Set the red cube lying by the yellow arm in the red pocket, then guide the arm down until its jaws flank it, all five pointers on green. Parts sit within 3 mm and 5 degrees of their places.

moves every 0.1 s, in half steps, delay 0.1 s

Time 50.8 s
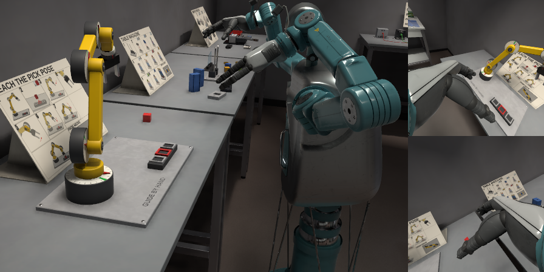C521 R510560672431549447440502580096t515488623i521606624m504606625e585584725 L521562527441561553554481582096t515512623i521394624m504394625e587560462

hold
B498504502
B492513508
B484524517
B477535524
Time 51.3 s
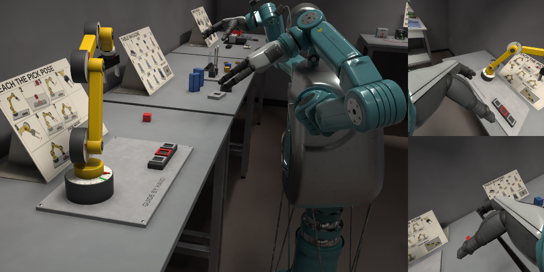C521 R510560667432549446439502579096t515488623i521606624m504606625e584584722 L523562523440561552552481583096t515512623i521394624m504394625e589560460

B472543529
B469547532
B468548533
B469546531
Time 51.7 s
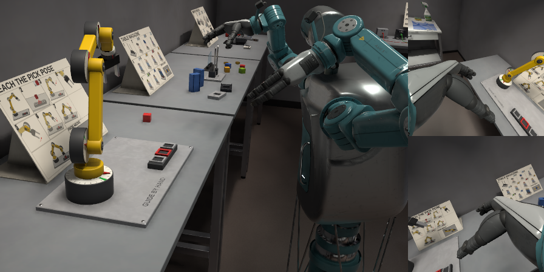C521 R513560635437549440432502573096t515488623i521606624m504606625e582584700 L539562493436561546544481587096t515512623i521394624m504394625e609560438

B473541527
B479532522
B486521515
B494509507
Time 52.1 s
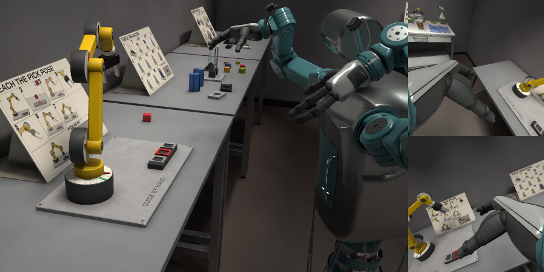C521 R518559609442550436426501568096t515488623i521606624m504606625e581584676 L556562468432561541538480591096t515512623i521394624m504394625e630560419

hold
hold
hold
hold
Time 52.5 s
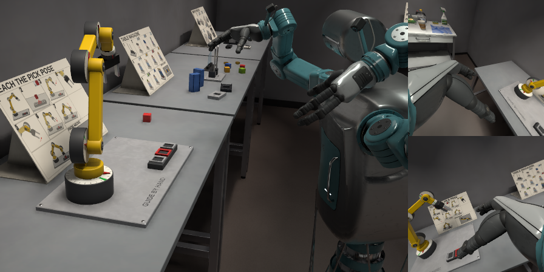C521 R518560608442549435426502567096t515488623i521606624m504606625e581584674 L556562468432561541537481591096t515512623i521394624m504394625e633560416

hold
hold
R484514512500504497500t500501501i500499501m500498500
R468530524504508495500t500507501i500493501m500493500
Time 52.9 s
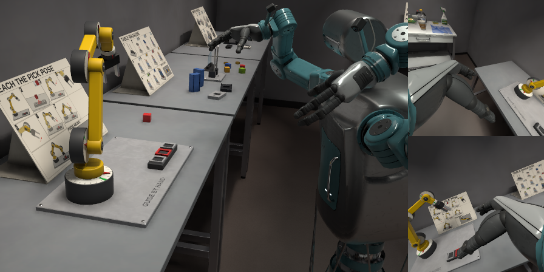C521 R518560608442550435426502567096t515488623i521606624m504606625e581584674 L556562468432561541537481591096t515512623i521394624m504394625e633560416

R451546539507514492500t500511501i500488501m500488500
R439556548509520488500t500508501i500493501m500488500
R434560552509524486500t500506500i500495500m500495500
R433562550511528484500t500501500i500500499m500501500
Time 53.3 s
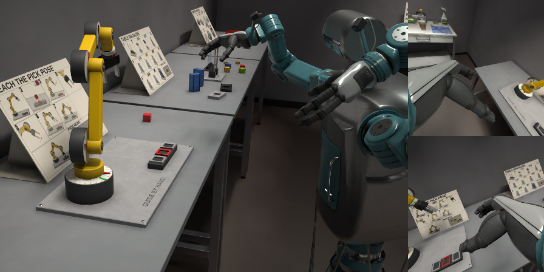C521 R507570617439557445435503576082t515498624i521595626m504594625e582587674 L557562468432561541537481591096t515512623i521394624m504394625e633560416

R431562551511530484500t500510501i500494500m500498500
R430560550512530483500t500503500i500499500
R431560548511530482500t500508501i500495501m500497500
R431560548511532482500t501516500i500489501m500494500
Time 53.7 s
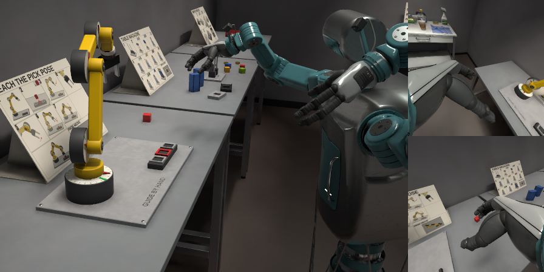C521 R492583628437568462452504588073t515504625i521592625m504592625e575591671 L556562468432561541537481591096t515512623i521394624m504394625e633560416

R431560548514532482500t500498500i500500499m500499500
R431560548514532482500i500503499e452506466
R430560550512532483500
R430560550512532483500
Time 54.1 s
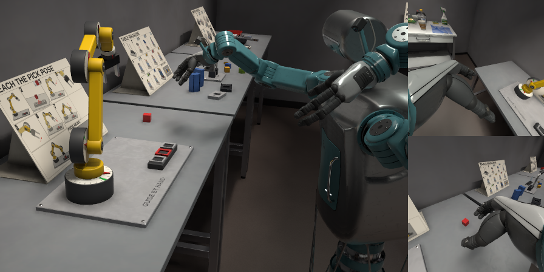C521 R478597640441579483473501596070t515505625i521590625m504590625e565593664 L556562468432561541537481591096t515512623i521394624m504394625e633560416

R430562550512528483500i500501500m500501500
R430562550512526486500
R431564548510526487500
R433566544509522488500
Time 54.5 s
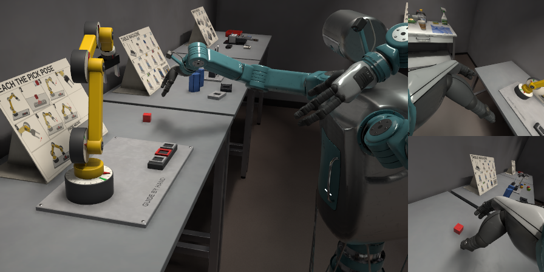C521 R463611651450587500493495600073t515503625i521591625m504591625e554595654 L556562468432561541537481591096t515512623i521394624m504394625e633560416

R445562536507516492500
R459554525
R474542515503504500500
R483532508
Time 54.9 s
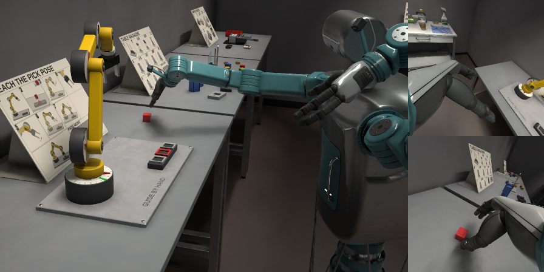C521 R453623659455589508502492600073t515503625i521591625m504591625e546596642 L556562468432561541537481591096t515512623i521394624m504394625e633560416

R488520501
R494510499
R499504498
hold
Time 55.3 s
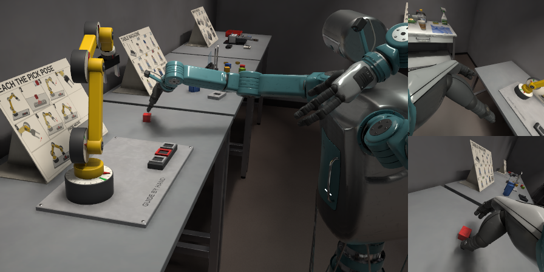C521 R451627659455589509503491600073t515503625i521591625m504591625e544598639 L556562468432561541537481591096t515512623i521394624m504394625e633560416

hold
hold
R495518504t500503499i500493500m500494500
R489538506t500509499i500488500m500489500
R485548506t500510500i500487500m500488500
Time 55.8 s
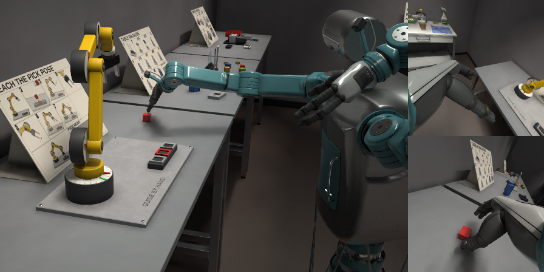C521 R451628659455589509503491600072t515503625i521590625m504590625e544598639 L557562468432561541537481591096t515512623i521394624m504394625e633560416

R486544505t500512500i500487500m500488500
R490534503t500511500i500488500m500488500
R493524500t500510500i500488500m500488500
R497512500t500509500i500495500m500489500
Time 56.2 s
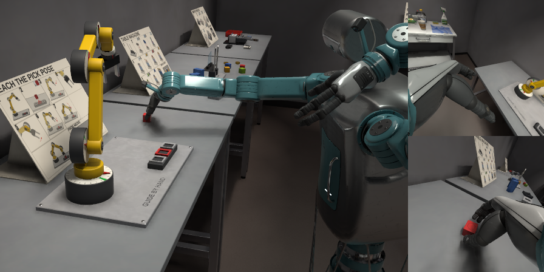C521 R448638660455589509503492600042t515517624i521573625m504575625e542601635 L556562468432561541537481591096t515512623i521394624m504394625e633560416

Rt500510500i500495500m500495500
Rt500501500
Rt501513496i500489497m500495497
Rt502525491i499481493m500490495
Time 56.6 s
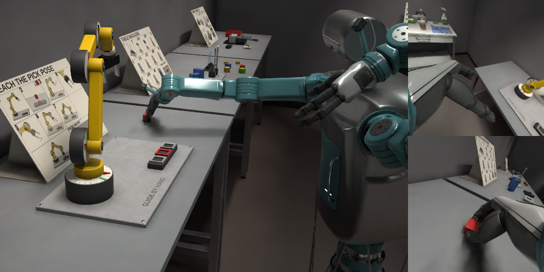C521 R448639660455589509503491600028t515524625i521567626m504567626e542601634 L556562468432561541537481591096t515512623i521394624m504394625e633560416

Rt503531488i499479492m500489495
Rt503531488
Rt503532488i499478492m501489497
R500496500
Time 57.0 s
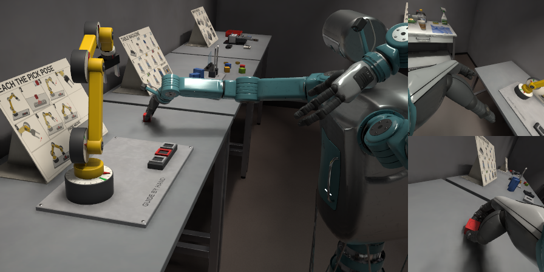C521 R448639660455589509503491600024t515526624i521564625m504565624e542601634 L556562468432561541537481591096t515512623i521394624m504394625e633560416

R500476497500498500500t503530489e502484509
R502454489500494500500t503527490i499481493m500490496
R510440463500484500500t502523493i499484495m500492497
R518440437500474500500t502520494i499486495m500493497
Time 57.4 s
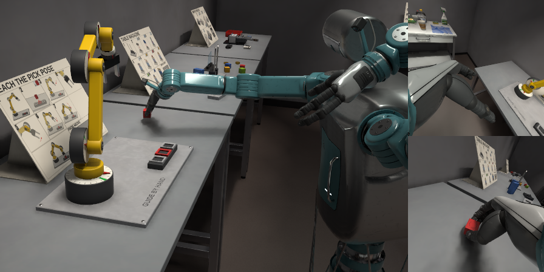C521 R448633658455589508500491600024t515525624i521564625m504564625e543599636 L556562468432561541537481591096t515512623i521394624m504394625e633560416

R523456421500466500500t502518495i499488496m500494498
R524474415499462498500t502516496i499489497
R524488415499462498500m500495498e520504530
R524492418499462498500t502519495i500487496m500494498
